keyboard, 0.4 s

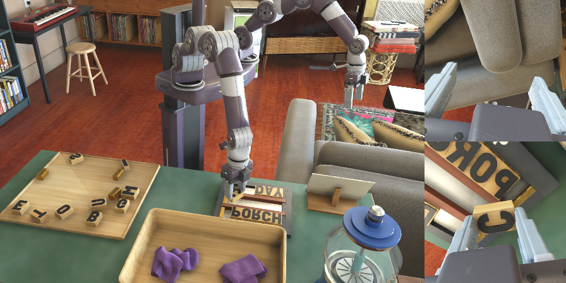R 100 795 943, 1 100 8, -77 6 -64, 49. L 585 637 1326, 12 99 -10, -64 0 -77, 94. Base. Camera 895, 2 54 84, 100 -3 0

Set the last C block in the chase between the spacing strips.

R> d101 f11 w6 q26 l2 x9
